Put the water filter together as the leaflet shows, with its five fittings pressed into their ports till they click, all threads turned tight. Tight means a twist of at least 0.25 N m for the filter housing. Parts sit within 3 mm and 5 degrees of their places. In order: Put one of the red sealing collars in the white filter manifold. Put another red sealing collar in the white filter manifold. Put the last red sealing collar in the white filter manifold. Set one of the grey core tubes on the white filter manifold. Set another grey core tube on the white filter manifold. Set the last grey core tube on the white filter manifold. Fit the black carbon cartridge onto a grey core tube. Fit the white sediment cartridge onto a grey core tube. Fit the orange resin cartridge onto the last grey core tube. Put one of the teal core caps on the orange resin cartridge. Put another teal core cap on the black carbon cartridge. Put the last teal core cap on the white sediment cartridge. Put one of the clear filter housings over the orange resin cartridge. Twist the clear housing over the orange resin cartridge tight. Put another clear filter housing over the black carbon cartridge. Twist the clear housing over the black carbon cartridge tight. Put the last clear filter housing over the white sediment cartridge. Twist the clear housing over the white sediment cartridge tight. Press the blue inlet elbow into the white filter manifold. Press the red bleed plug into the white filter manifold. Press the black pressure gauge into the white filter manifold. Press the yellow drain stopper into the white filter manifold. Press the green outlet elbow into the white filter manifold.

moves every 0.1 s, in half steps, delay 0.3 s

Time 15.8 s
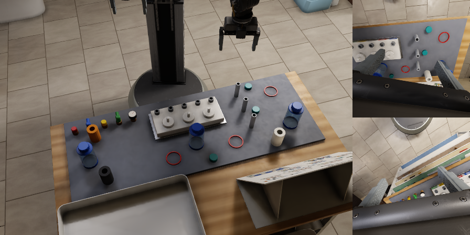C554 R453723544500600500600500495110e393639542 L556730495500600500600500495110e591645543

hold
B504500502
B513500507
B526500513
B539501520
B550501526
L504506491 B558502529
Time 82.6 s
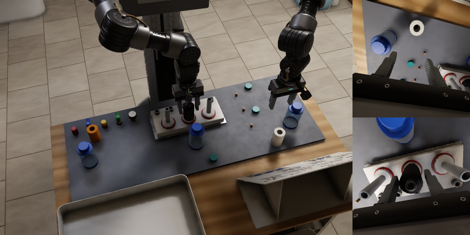C554 R510775460504599487403500474055e456676460 L593758449500600499403500475062e614663501

R436442487504500502500 L510570456487532499500
R404456480505500502500 L506556466489524500500
R386470476e392470483 L502540477491516500500
R378480475505500502500e381474487 L500522489
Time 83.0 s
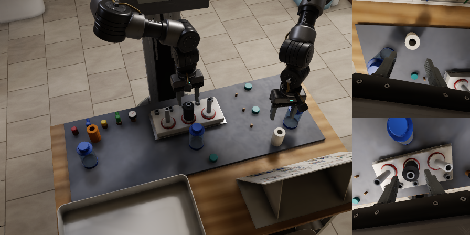C554 R509762459504599486403500474055e452666460 L595768440500600492400500496062e612670498

R377484477505500502500e381480493
R377486477505500502500e382486500
R377490477505500502500e375490506 L500500500500500500500
R375494476506500501500e378494514
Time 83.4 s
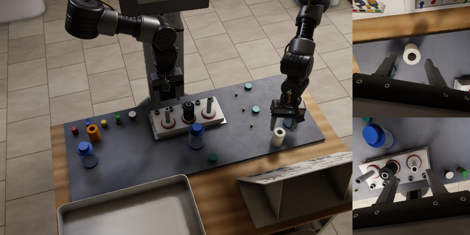C554 R488755455503599489403500474061e432660457 L596777435499599486400500508062e611676497

R376496474505500502500
R374496473505500502500
R378498475505500502500
R375500476505500502500
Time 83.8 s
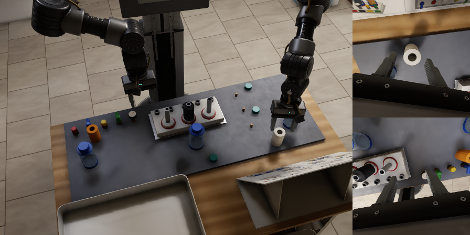C554 R462753450502600493404500474061e403657459 L596777435499599486400500508062e611676496

R377504477505500502500e406504540
R382510476e417506540
R392514477504500502500e432508536
R418518482504500502500
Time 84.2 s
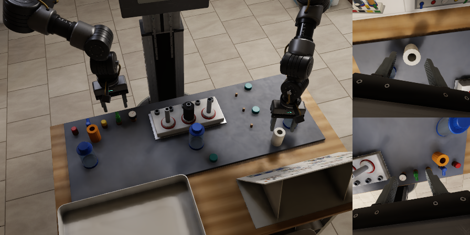C554 R441753445501600496404500474061e387658464 L596777435499599486400500508062e611676496

R448522490
R477516497 L502500501
hold
hold
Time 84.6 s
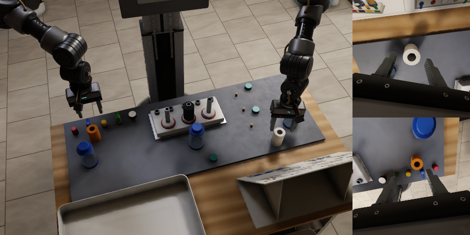C554 R419756441501600500404500473061e372661471 L596777435499599486400500508062e611676496

hold
hold
L496518500
L496538500
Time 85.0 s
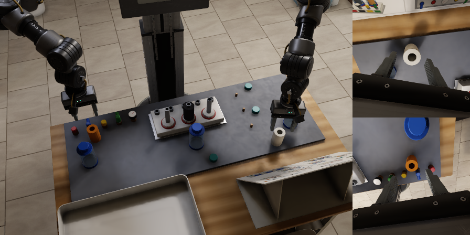C554 R417757440500600500404500473061e371661471 L596777435499599486400500508062e611676497

R500500500 L496552500
L500548500
L500538500
L499526502e499528497
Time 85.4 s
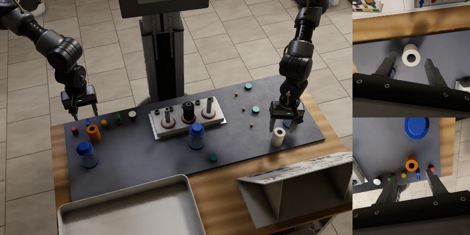C554 R417757440500600500404500474061e371661471 L596780435499599486400500508062e610678496

L500512500e501516503
Le503510503
hold
L500500500500500500460
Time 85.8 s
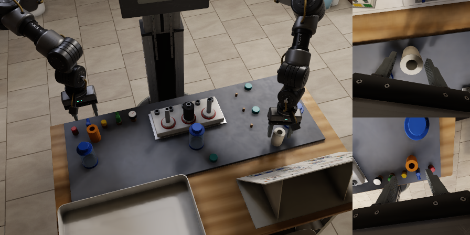C554 R417757440500600500404500473061e371661471 L596788435499599486400500508062e609685495

L498498499500500500460
L498498499500500500460
L500498500500500500460
L500500500500500500460
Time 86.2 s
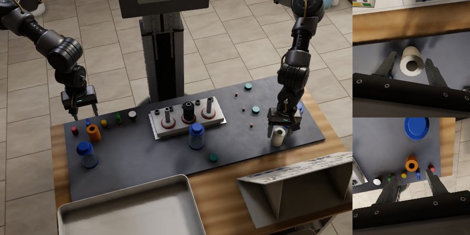C554 R417757440500600500404500474061e371661471 L596788435499599486400500508062e609686495

L500500500500500500490
L499500502500500500490
L499500502500500500490
hold
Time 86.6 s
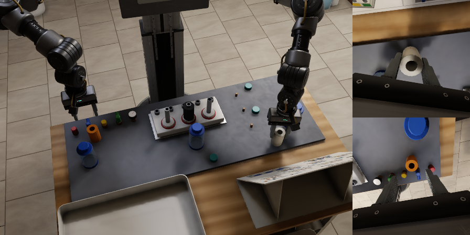C554 R417757440500600500404500474061e371661471 L596788435499599486400500508042e609685495

L500500500
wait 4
L479482508502498501500
L455462517504494500500
L429444528507490499500
L414440537509486500500
L406438540511486500500
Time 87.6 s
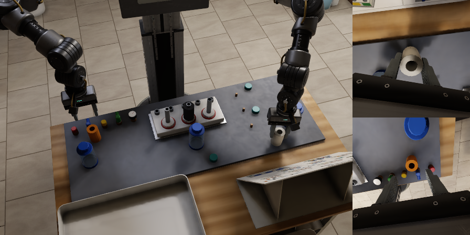C554 R417757440500600500404500474061e371661471 L593787436499599487400500507042e609683495

L405438541513484501500
L404440541513484501500
L404442539513484501500
L401444542513486501500e453466473
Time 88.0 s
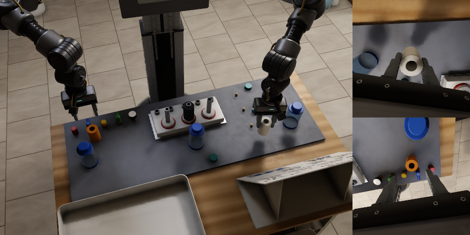C554 R417757440500600500404500474061e371661471 L580777442500600491400500500042e607678494

L401444542513486501500e449460473
L399446541513484501500e440450473
L399450541513484501500e439454475
L402456540512484503500e440462478
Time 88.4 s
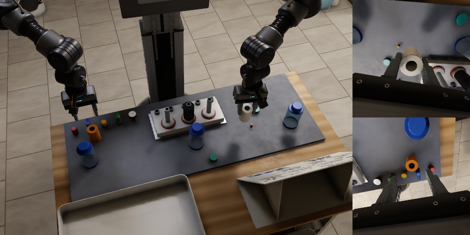C554 R417757440500600500404500474061e371661471 L561765450500600499401500489042e601671490

L409466539510486502500e443464481
L430482530508490501500e452474485
L454498519505494502500e465490489
L478504510504496502500
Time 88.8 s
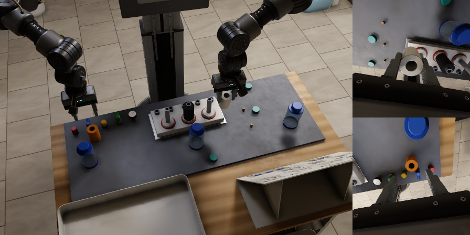C554 R417757440500600500404500474061e371661471 L540755458499600507403500478042e587661484

hold
hold
hold
L500500500
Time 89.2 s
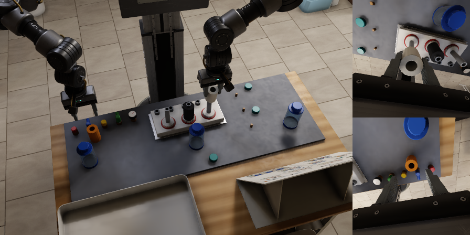C554 R417757440500600500404500474061e371661471 L531754462498599510404500474042e582660483

L500506500
L500514500
L500518500
L500512500
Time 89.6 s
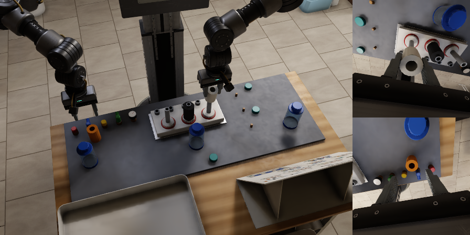C554 R417757440500600500404500474061e371661471 L531754462497599510404500474042e582660483

L498506504
L499502506
L499500508
L499500508
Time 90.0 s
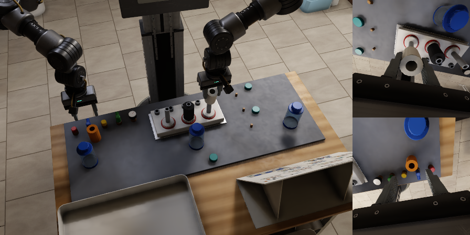C554 R417757440500600500404500474061e371661471 L531757462497599510404500474042e582662482

hold
L498502504498500499500
L499502502492500499500
L498502505484500497500
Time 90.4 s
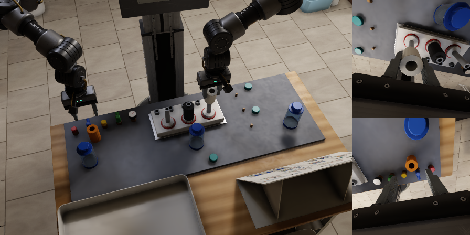C554 R417757440500600500404500474061e371661471 L531757463497599510404500474042e582662482

L499502506478500495500
L499504506475500493500
L499506506477500492500
L499508506481500494500
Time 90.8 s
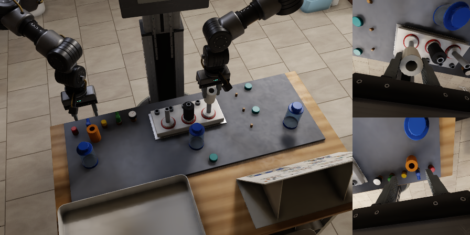C554 R417757440500600500404500474061e371661471 L531757464498600505404500474042e583662482

L498508504486500496500
hold
hold
hold
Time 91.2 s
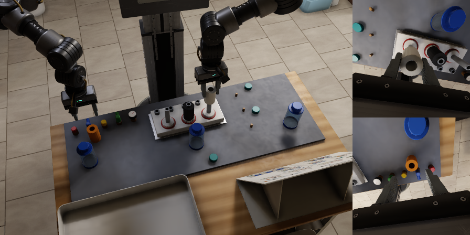C554 R417757440500600500404500474061e371661471 L531758465503599490404500474042e581662482

L500518500
L500536500
L500550500
L500552500
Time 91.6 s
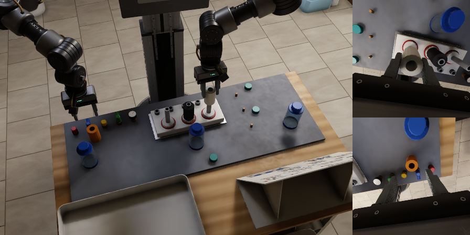C554 R417757440500600500404500474061e371661471 L531760465504599487404500474042e581663482

L502554501
L499552502
L499540502e495526496
L500528500
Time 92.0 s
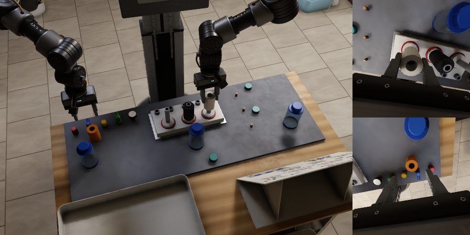C554 R417757440500600500404500474061e371661471 L531770465504599487404500473042e580671480

L500514500
hold
hold
hold
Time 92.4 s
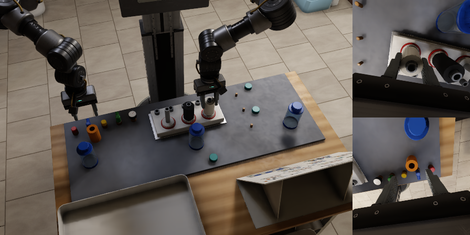C554 R417757440500600500404500474061e371661471 L530776465504599487404500474042e579675479

L502502501500500500514
hold
hold
hold
L500498500
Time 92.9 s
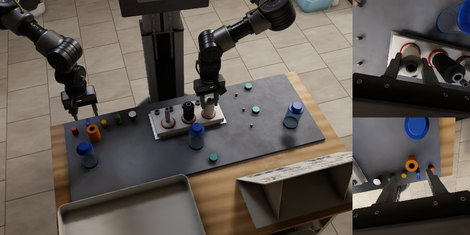C554 R417757440500600500404500474061e371661471 L530776465504599487404500474042e579675479

hold
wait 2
R500524504494500499500 L500476500
R499552508486500496500 L500452500
R496578514483500495500 L500434500
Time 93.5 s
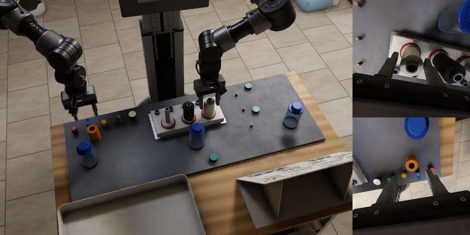C554 R417757440500600500404500474061e371661471 L531776465504599487404500474056e579675479

R495586511483500495500 L502430501500500500496
R498574510486500496500 L519432495502500501500
R500552504 L545440487504500500500
R502524501496500498500 L581456481506500501500
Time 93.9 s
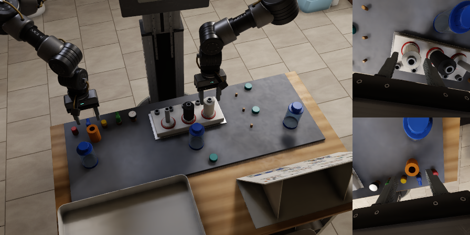C554 R416770442503599490404500474061e368670472 L531766465504599487404500474056e581667481

L602472477505500502500e582476542
L614484474507500503500e586484549
L612490473508500501500
L612494473506500501500
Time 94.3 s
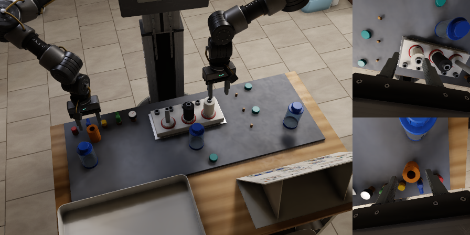C554 R416777442504599487404500474061e367674472 L541757462503599489404500474052e588661484

L613496471506500501500
L615500472505500502500
L615502472505500502500
L610506474506500501500
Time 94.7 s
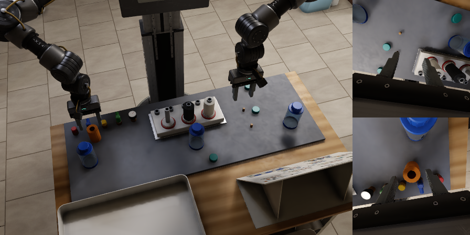C554 R416777442504599487404500474061e367674472 L565755456502600494403500474052e606659496

L600506476506500501500e518502514
L573510482
L548508486
R499502502 L524508495501500498500
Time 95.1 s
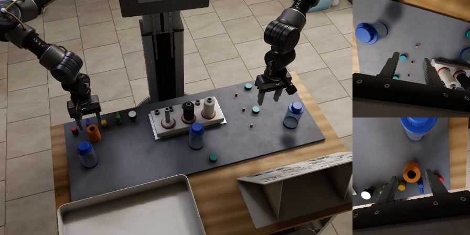C554 R417776443504599487404500474061e367674472 L587756451500600499403500474052e613661501

hold
hold
hold
R500518500
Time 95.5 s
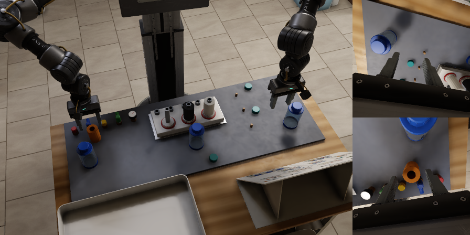C554 R416777443504599487404500474061e367674472 L593757449500600500403500474052e614662501

R502538501
R502550501
R502546501 L501500498
R500536500
R500526500
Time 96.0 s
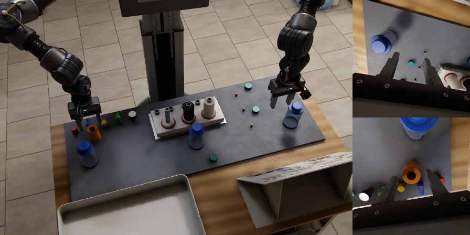C554 R417781443504599487404500474061e368678471 L593757450500600500403500474052e614662501

R500514500
hold
hold
R499498502500500500460
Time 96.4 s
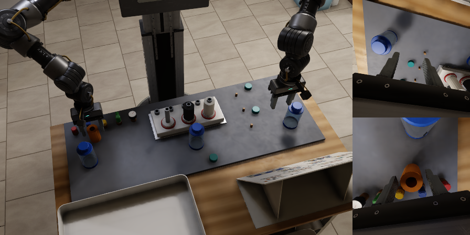C554 R417788443504599487404500474061e369682471 L593757449500600500403500474052e614662501

R499498502500500500460
R500500500500500500460
R500500500500500500460
R500500500500500500460
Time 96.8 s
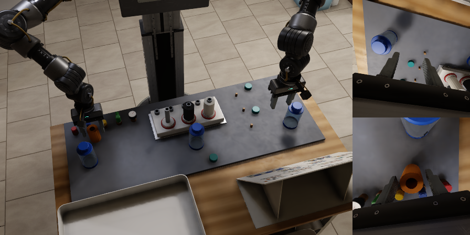C554 R417788443504599487404500474060e369682471 L593757449500600500403500474052e614662501

R500500500500500500490
R500500500500500500490
R500500500500500500490
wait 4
R525482502502500501500
R554462506504500502500
R584444508507500503500
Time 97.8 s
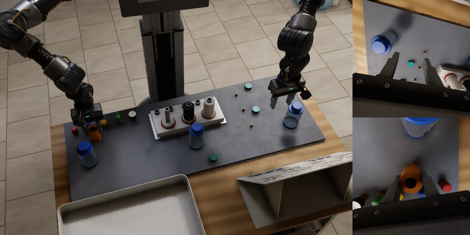C554 R417788443504599487404500474041e369682471 L593757449500600500403500474052e614662501

R600440511509500504500
R609436511510500502500
R610440513510500502500e598458460
R610440513510500502500
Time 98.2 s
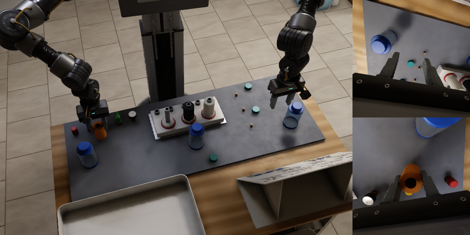C554 R427781444503599490404500474041e379677465 L593757449501600500403501474052e614662501

R610442513512500503500 L497498501
R611444512512500503500
R613446512512500503500
R614448513510500502500
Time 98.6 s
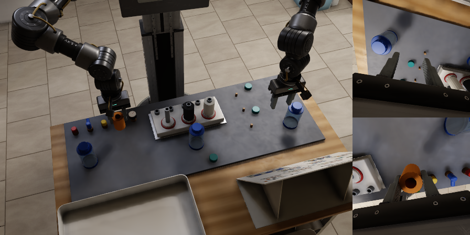C554 R446771446501600495404500474041e393671459 L593757449501600500403500474052e614662501

R613450512510500502500
R611456512509500504500e613472502
R605464514510500502500e612468510
R580482511508500501500e588472513
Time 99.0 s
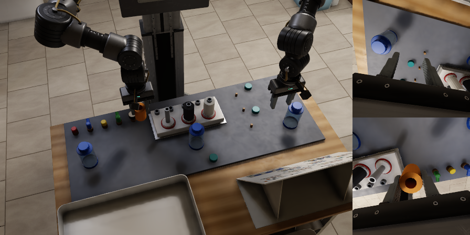C554 R470759449499600504403500474041e419664455 L593757449500600500403500474052e614662501

R552498505e559486511
R523504502
hold
hold
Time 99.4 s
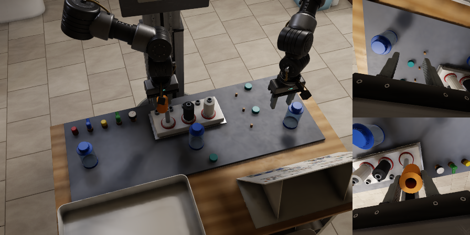C554 R489753451497599510404500474041e436659457 L594757449500600500403500474052e614662501

R499500502500500500500
hold
R502504501
R500512500
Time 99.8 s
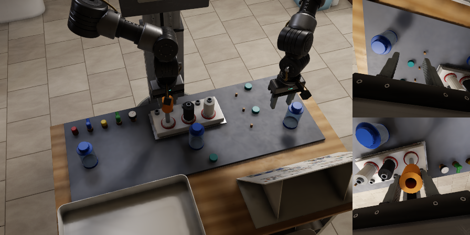C554 R490754451498599510403500474041e437660457 L593757449501600500403500474052e614662501

R497516501
R497512501
R498506504
R499502506
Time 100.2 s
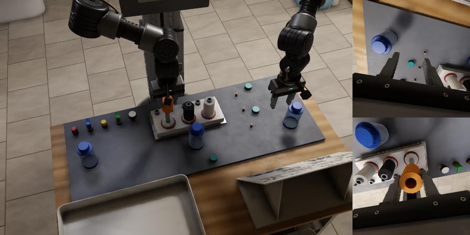C554 R491755451497599510403500474041e438661457 L593757449500600500403500474052e614662501

R499500508
R499500508
R498500505
R498502504498500499500
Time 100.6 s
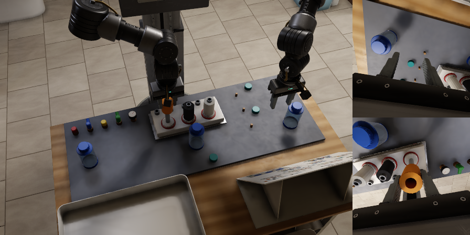C554 R490757451497599510403500474041e438661457 L593757449500600500403500474052e614662501

R498502504490500498500
R499502506483500495500
R499502506476500494500
R498504505476500494500
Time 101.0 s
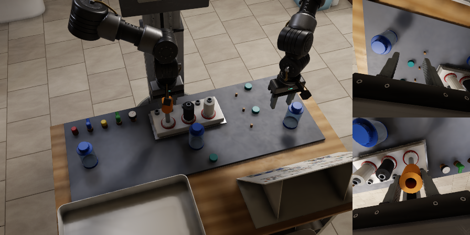C554 R490757453497599510403500474041e437662457 L593757449500600500403500474052e614662501

R498506505478500495500
R498508504481500494500
R498508504486500496500
hold
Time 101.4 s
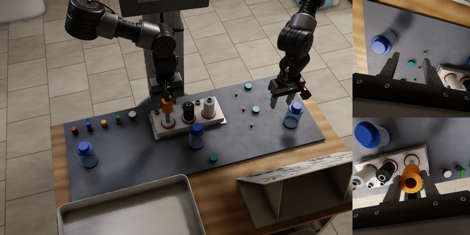C554 R490758454501600496403500474041e435661457 L593757449500600500403500474052e614662501

hold
hold
R500518500
R500538500
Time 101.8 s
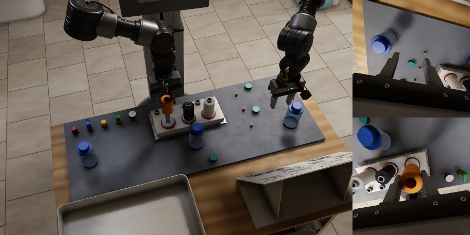C554 R490759454503599487403500474041e434661456 L593757449500600500403500474052e614662501

R500552500
R500552500
R500552500
R499550502
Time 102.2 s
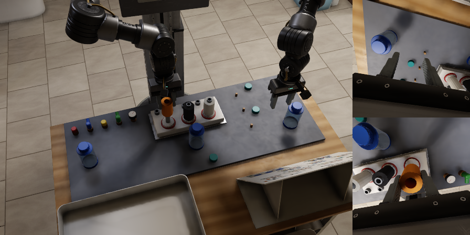C554 R490763454503599487403500474041e435664456 L593757449500600500403500474052e614662501

R500540500498500499500
R499528502
R500514500
hold
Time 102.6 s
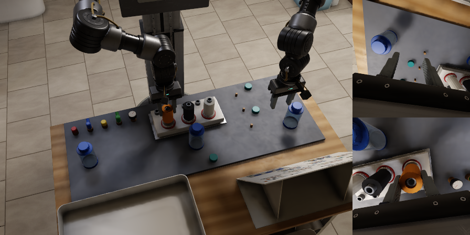C554 R490774454503599487403500474041e436674455 L593757449500600500403500474052e614662501

R500500500
hold
hold
R500500500500500500514
hold
